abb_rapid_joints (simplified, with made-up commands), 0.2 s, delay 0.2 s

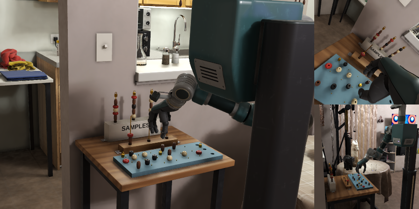R joints 16 24 -46 118 0 -83 47, 463 -26 119, 5 0 -100, 100 7 5, 38, tips 15 20 124, 23 73 125, 6 72 125, -10 40 66, -21 40 59. Torso joints 837. Base. Camera -636 639 574, 83 -49 -26, -50 -87 5
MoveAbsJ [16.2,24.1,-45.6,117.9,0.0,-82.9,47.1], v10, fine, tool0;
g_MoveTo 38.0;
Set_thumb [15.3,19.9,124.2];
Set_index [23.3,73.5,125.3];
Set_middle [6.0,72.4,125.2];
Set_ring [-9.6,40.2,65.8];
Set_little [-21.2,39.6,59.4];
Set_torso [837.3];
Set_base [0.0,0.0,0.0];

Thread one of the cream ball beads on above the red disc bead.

MoveAbsJ [8.6,31.2,-46.4,118.8,-2.4,-73.8,49.9], v200, fine, tool0;
g_MoveTo 29.4;
Set_thumb [15.2,25.0,124.3];
Set_index [23.3,69.6,125.3];
Set_middle [6.0,68.4,125.2];
Set_little [-21.0,39.5,59.5];
Set_base [0.0,-0.1,0.0];
